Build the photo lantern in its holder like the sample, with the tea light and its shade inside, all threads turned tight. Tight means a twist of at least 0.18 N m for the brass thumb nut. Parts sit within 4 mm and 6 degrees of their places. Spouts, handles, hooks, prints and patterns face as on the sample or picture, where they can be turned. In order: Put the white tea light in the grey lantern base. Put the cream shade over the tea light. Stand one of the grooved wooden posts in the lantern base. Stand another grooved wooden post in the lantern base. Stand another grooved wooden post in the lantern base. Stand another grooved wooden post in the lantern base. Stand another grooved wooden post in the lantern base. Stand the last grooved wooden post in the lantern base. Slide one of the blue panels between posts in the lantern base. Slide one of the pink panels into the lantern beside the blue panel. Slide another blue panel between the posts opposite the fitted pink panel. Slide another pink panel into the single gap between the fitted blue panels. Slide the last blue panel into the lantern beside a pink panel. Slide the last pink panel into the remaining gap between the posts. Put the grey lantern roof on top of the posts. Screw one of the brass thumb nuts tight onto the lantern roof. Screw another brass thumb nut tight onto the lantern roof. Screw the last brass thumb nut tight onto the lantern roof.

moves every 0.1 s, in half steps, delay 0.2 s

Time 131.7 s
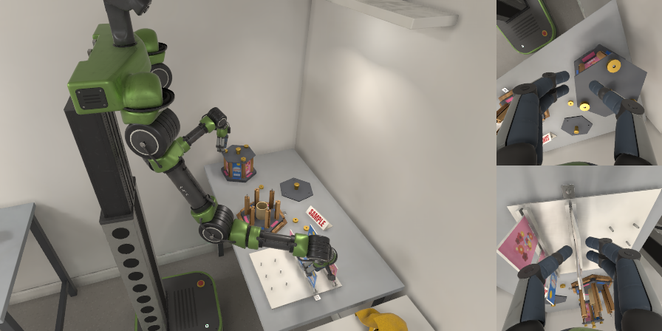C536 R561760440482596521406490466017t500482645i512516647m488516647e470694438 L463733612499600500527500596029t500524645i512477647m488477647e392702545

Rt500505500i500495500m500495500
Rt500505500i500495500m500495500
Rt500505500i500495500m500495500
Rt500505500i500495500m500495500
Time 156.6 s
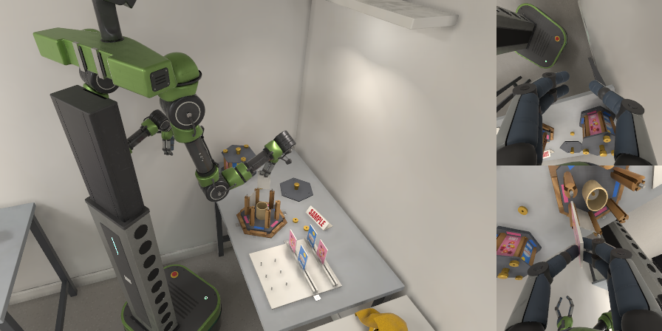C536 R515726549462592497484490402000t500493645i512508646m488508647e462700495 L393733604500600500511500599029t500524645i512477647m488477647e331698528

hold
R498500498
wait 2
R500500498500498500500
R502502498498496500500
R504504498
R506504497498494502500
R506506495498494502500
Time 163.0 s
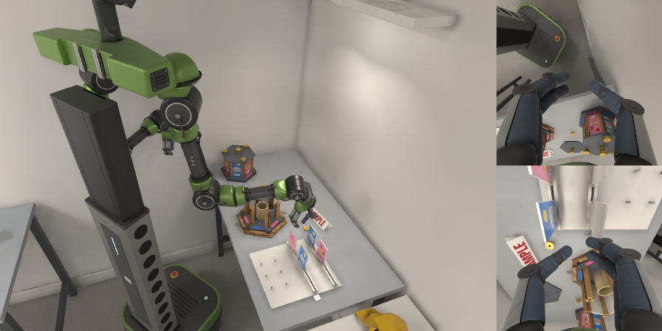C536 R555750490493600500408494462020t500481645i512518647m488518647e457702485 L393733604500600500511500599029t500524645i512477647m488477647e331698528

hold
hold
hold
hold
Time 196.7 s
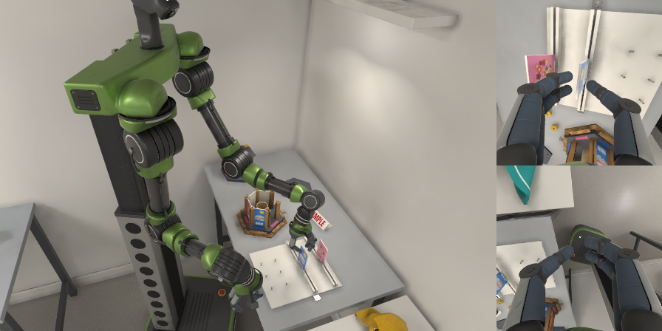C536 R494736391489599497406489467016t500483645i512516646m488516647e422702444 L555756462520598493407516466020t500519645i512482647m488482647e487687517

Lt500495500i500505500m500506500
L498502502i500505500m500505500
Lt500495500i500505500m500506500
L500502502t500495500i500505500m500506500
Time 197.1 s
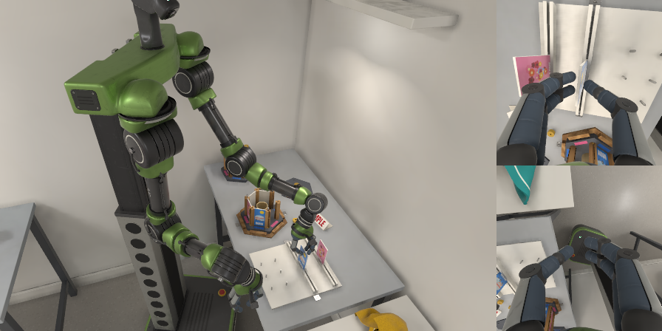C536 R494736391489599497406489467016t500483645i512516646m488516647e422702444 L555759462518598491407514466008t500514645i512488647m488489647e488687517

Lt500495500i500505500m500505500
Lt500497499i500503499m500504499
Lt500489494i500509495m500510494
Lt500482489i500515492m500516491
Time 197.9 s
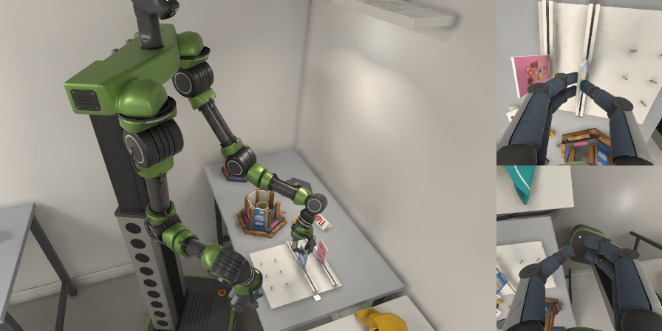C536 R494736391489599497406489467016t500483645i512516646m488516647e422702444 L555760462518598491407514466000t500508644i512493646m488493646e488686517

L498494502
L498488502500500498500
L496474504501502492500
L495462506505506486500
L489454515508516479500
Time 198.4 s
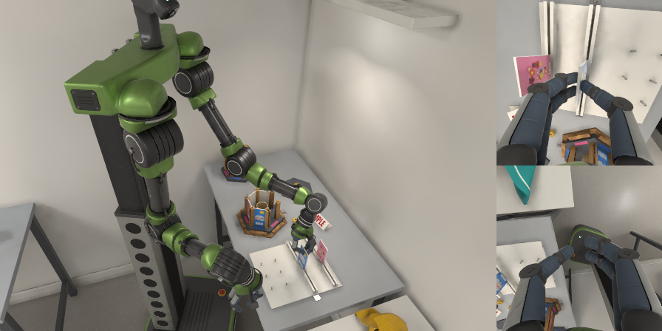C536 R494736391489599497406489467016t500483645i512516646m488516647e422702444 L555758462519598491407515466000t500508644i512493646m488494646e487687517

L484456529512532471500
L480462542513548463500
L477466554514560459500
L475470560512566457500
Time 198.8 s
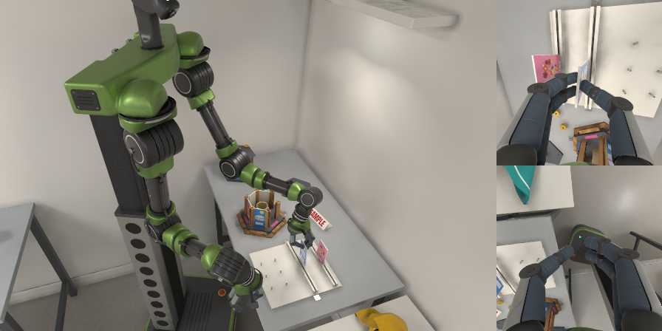C536 R494736391489599497406489467016t500483645i512516646m488516647e422702444 L553751466533594492407531482000t500508644i512493646m488494646e479692521

L474470567508570459500
L474470571507574463500
L474468573507578469500
L474468575508580473500
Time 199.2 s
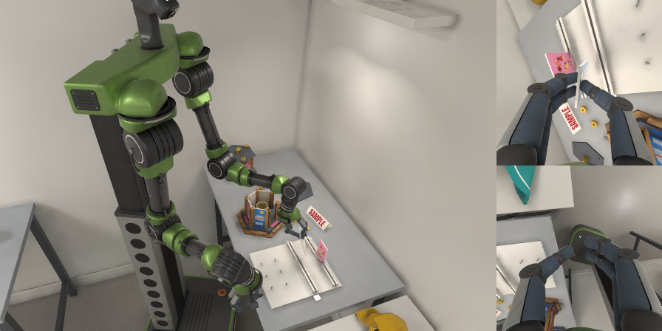C536 R494736392489599497406489467016t500483645i512516646m488516647e422702444 L550746476550585480418553521000t500508644i512493646m488494646e464699530

L474468575508582479500
L477466576509582483500
L476466574511584487500
L476466574513584491500
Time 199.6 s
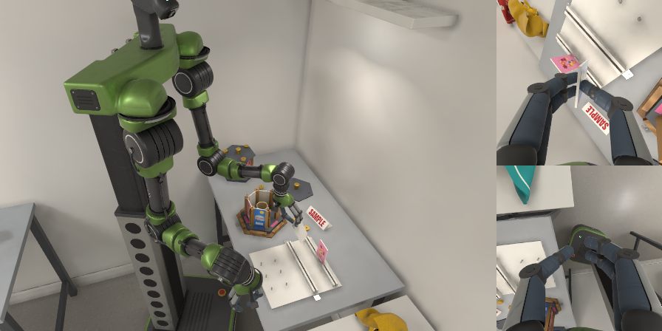C536 R494736392489599497406489467016t500483645i512516646m488516647e422702444 L546740488546579460445561557000t500508644i512493646m488494646e454702539

L476466572517584492500
L476466570520584494500
L478466568522582496500
L480466566524582498500
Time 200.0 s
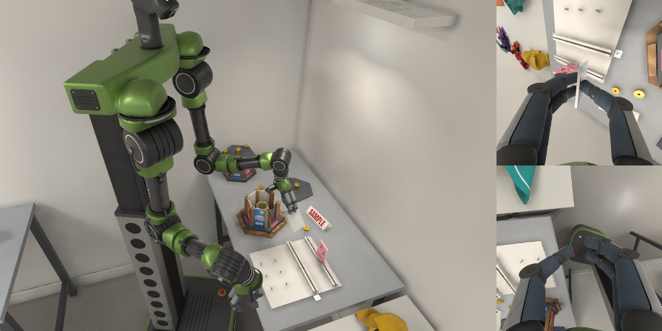C536 R494736392489599497406489467016t500483645i512516646m488516647e422702444 L542734501527581448483557580000t500508644i512493646m488494646e451703542

L479466564526582500500
L479468564528582502500
L477468564528582502500
L479468562530580501500
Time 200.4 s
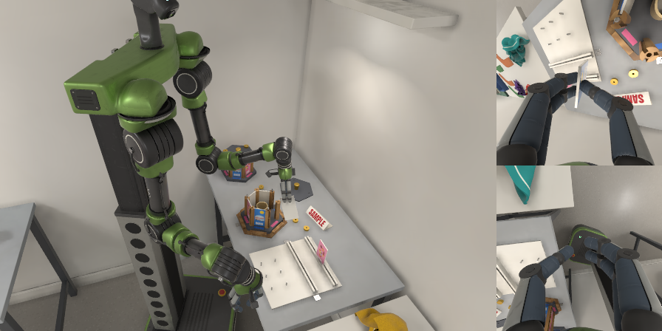C536 R494736392489599497406489467016t500483645i512516646m488516647e422702444 L538729512503588453525545586000t500508644i512493646m488494646e454702542

L477472562532578501500
L477474560534578501500
L475478560538576499500
L475482560538574495500
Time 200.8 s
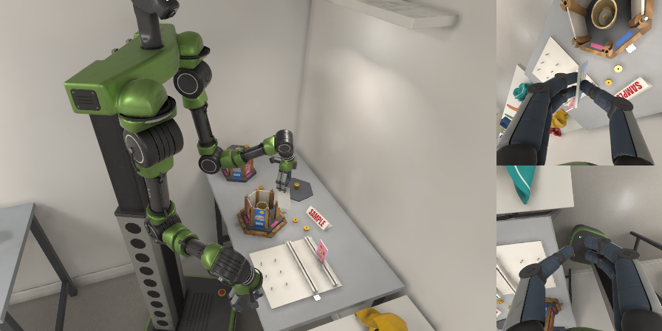C536 R494736392489599497406489467016t500483645i512516646m488516647e422702444 L534724523485595473562530572000t500508644i512493646m488494646e455702542

L475488558536572493500
L478496552529562491500
L483510540523546492500
L488518525514528495500
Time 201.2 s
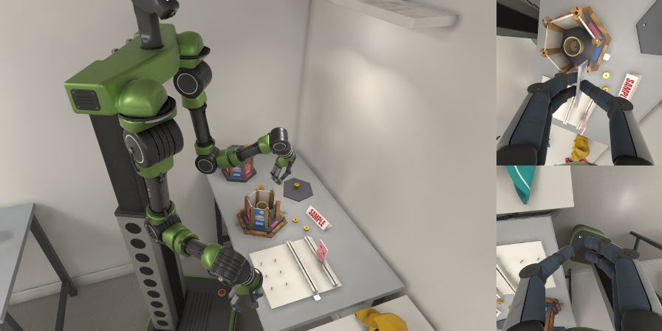C536 R494736392489599497406489467016t500483645i512516646m488516647e422702444 L531722533482598501588515545000t500508644i512493646m488494646e450703543

L493518513t500482491i500516492
L497514506502506498500
hold
L498502500
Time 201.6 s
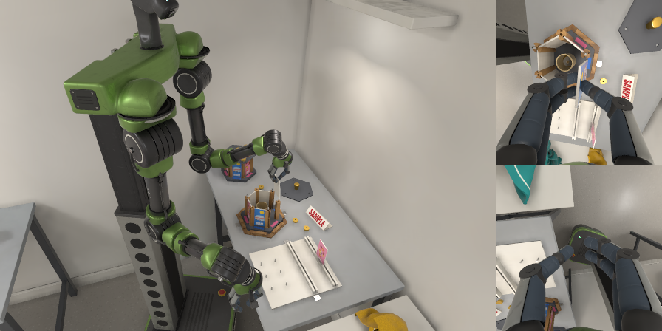C536 R494736392489599497406489467016t500483645i512516646m488516647e422702444 L530725537485598509593511534000t500508644i512493646m488494646e445703544

hold
hold
hold
hold
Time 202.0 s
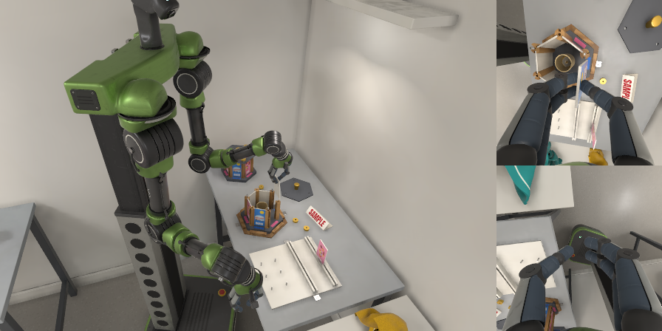C536 R494736392489599497406489467016t500483645i512516646m488516647e422702444 L530725537486599509594510534000t500508644i512493646m488494646e444703544

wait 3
L498500502500500502500
L498502504499500508500
L499506506497500512500
L499508508497502514500
L499510506497502512500
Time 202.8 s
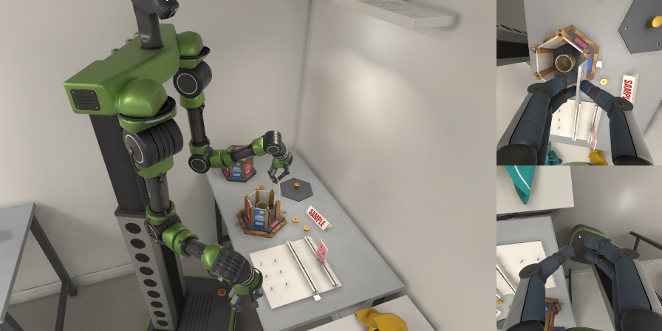C536 R494736392489599497406489467016t500483645i512516646m488516647e422702444 L529726537483598509593513534000t500508644i512493646m488494646e446703544

L496510504
L496510502
L496510502
L496508500
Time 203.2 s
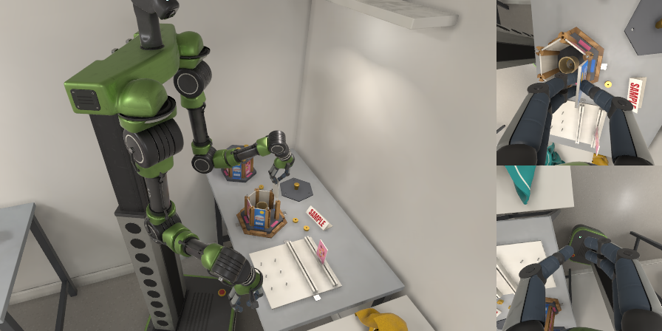C536 R494736392489599497406489467016t500483645i512516646m488516647e422702444 L529728538477597507593519533000t500508644i512493646m488494646e447703544

L498504500
hold
hold
hold
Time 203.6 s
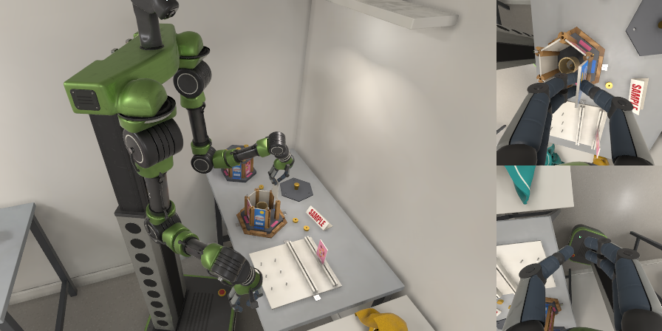C536 R494736392489599497406489467016t500483645i512516646m488516647e422702444 L529729538477597507593520533000t500508644i512493646m488494646e447703544

hold
L498514500
L498534500
L496560502
L498578502
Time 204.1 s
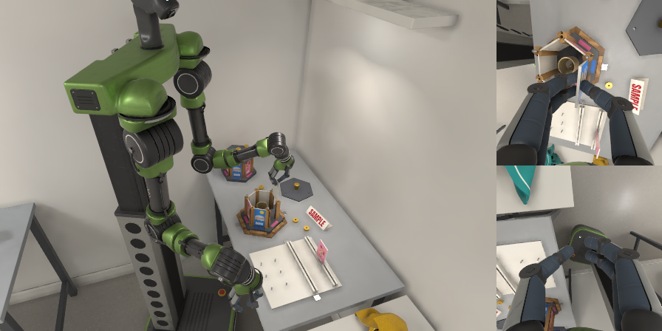C536 R494736392489599497406489467016t500483645i512516646m488516647e422702444 L529731538477597507593519533000t500508644i512493646m488494646e446703544

L498588502500500498500
L498592500
L496584500
L498570500
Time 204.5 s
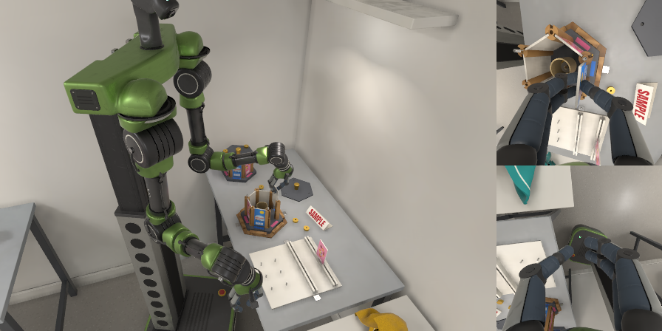C536 R494736392489599497406489467016t500483645i512516646m488516647e422702444 L529745538477597507593519533000t500508644i512493646m488494646e442703545

L498546500
L498526500
Lt500483491i500517491m500518490
hold
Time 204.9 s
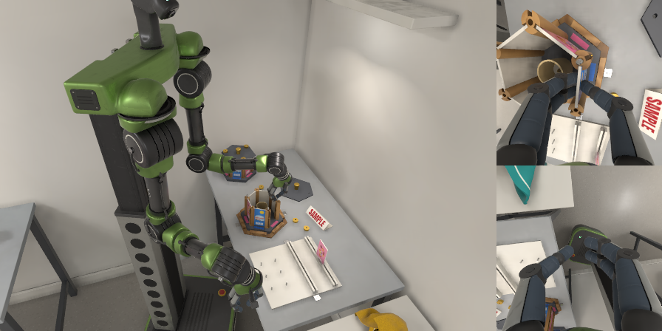C536 R494736392489599497406489467016t500483645i512516646m488516647e422702444 L529755538477597507593519533000t500508644i512493646m488494646e441703545

hold
L500498502t500487494i500513494m500513494
Lt500495498i500504498m500505498
Lt500501500i500499500m500499500
Lt500502500i500498500m500498500
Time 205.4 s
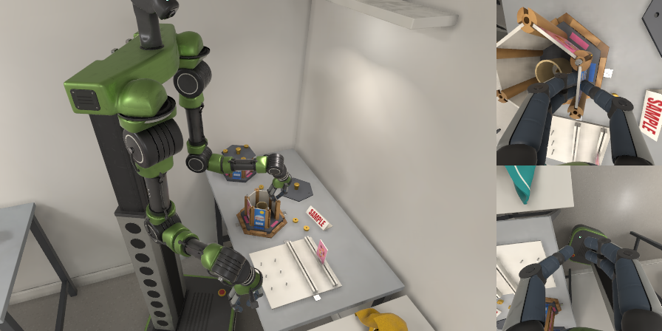C536 R494736392489599497406489467016t500483645i512516646m488516647e422702444 L530756538478597507593519533000t500509644i512493646m488494646e441703545

Lt500503500i500497500m500497500
Lt500504500i500496500m500496500
L498490500t500506500i500494500m500493500
L496482500t500504501
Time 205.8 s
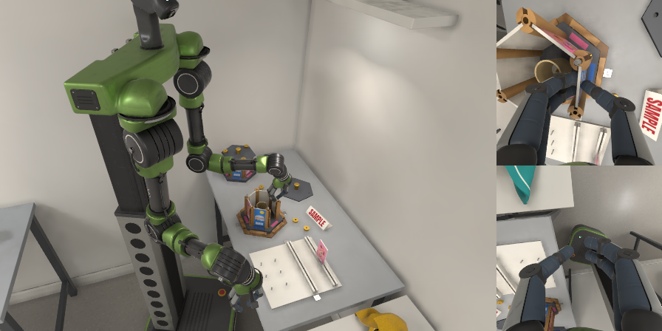C536 R494736392489599497406489467016t500483645i512516646m488516647e422702444 L530755538478597507593519533006t500513645i512490646m488490647e441703545

L498466498500496500500
L499454494500490502500t500503500i500496500m500496500
L511452483497474506500t500503500
L517460470493458511500t500502500
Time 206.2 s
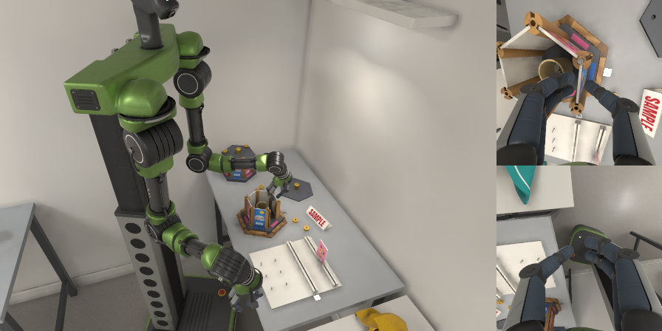C536 R494736392489599497406489467016t500483645i512516646m488516647e422702444 L530751538477597507592519535016t500517645i512485646m488484647e442703545

L526474456489440513500
L532486447485428515500
L535494443483420516500
L535500443481418514500
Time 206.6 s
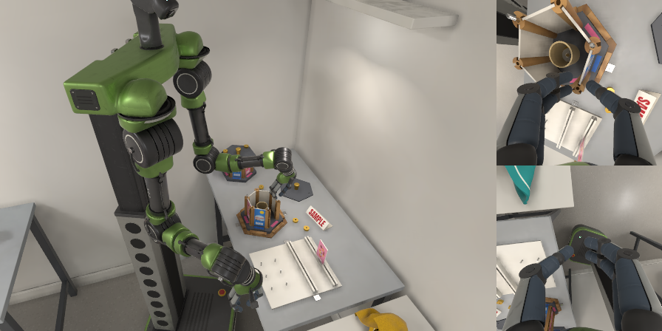C536 R494736392489599497406489467016t500483645i512516646m488516647e422702444 L533746531471595493576527559020t500519645i512482646m488482647e453702542

L533502443479418510500
L533504443479416508500
L531504443478416504500
L531504443478416502500
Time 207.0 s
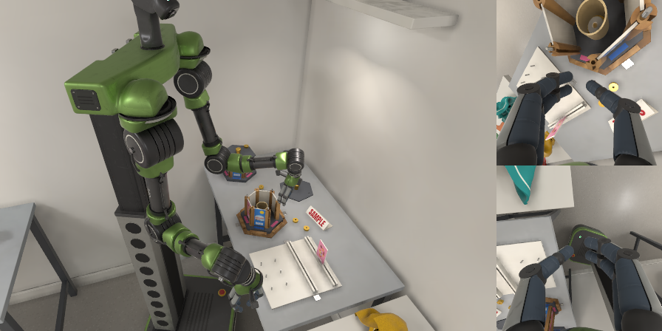C536 R494736392489599497406489467016t500483645i512516646m488516647e422702444 L540746520474591468538540583020t500519645i512482646m488482647e464700540

L531506443478416500500
L531504441478416500500
L531506439482416500500
L531504437484414501500
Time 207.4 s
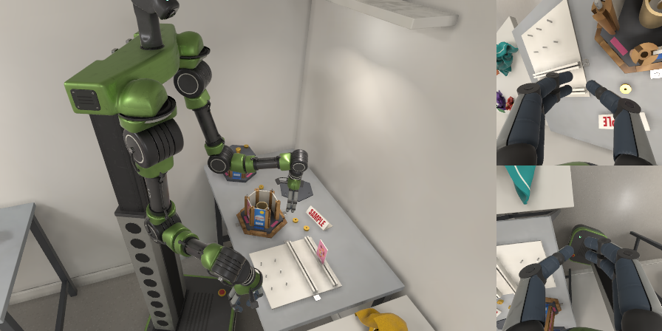C536 R494736392489599497406489467016t500483645i512516646m488516647e422702444 L546747509494585448494552585020t500519645i512482646m488482647e466700540

L532504435488414503500
L534504433490414505500
L534504431495414508500
L534504431495414514500
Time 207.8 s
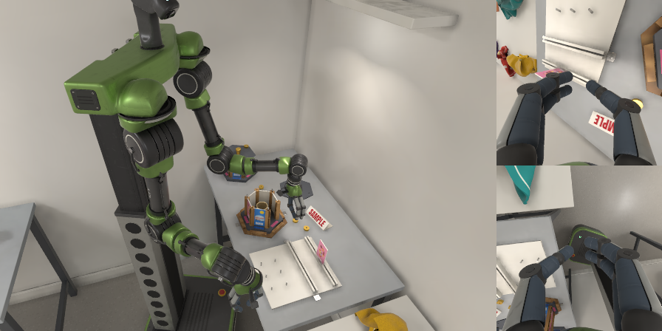C536 R494736392489599497406489467016t500483645i512516646m488516647e422702444 L552748498521581445454557568020t500519645i512482646m488482647e466700538

L534504431496416518500
L536504431494416523500
L536504433492418525500
L536504433488418525500
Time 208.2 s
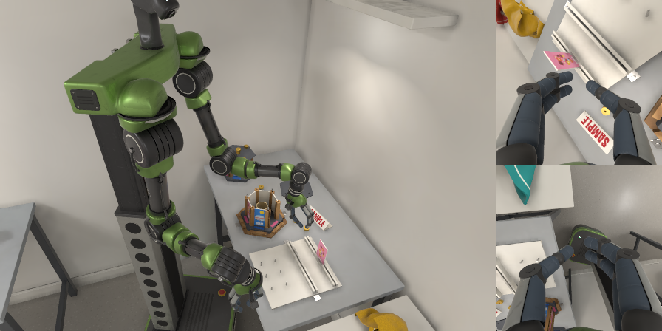C536 R494736392489599497406489467016t500483645i512516646m488516647e422702444 L559749486537583458422552535020t500519645i512482646m488482647e471698534

L534502433486418523500
L532502435484418521500
L529504441481426518500
L526506452483436514500
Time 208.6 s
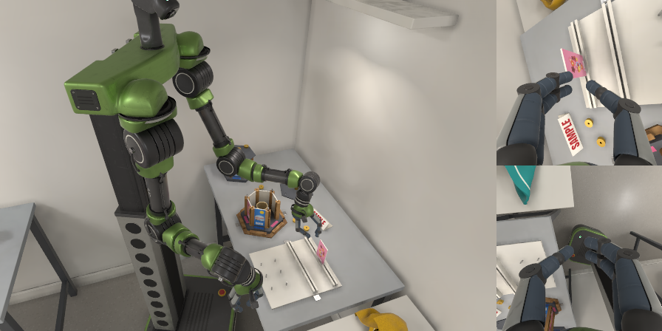C536 R494736392489599497406489467016t500483645i512516646m488516647e422702444 L566750474542586472409541489020t500519645i512482646m488482647e479694528

L517506468487456509500
L510502481490474505500
L503502494494488503500
hold
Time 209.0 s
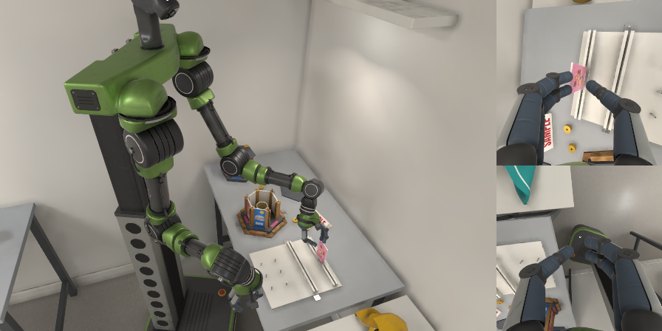C536 R494736391489599497406489467016t500483645i512516646m488516647e422702444 L569751467544587478415533459020t500519645i512482646m488482647e482692525

hold
hold
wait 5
L512502505499504508500
L525506510495510516500
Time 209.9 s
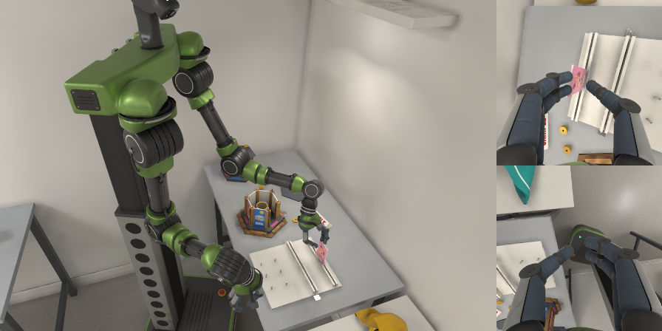C536 R494736392489599497406489467016t500483645i512516646m488516647e422702444 L570751467544587478415532457020t500519645i512482646m488482647e482692525

L537516513492512525500
L535528513490512527500
L525536510492508523500
L509536507493504515500t500496500i500503500m500504500
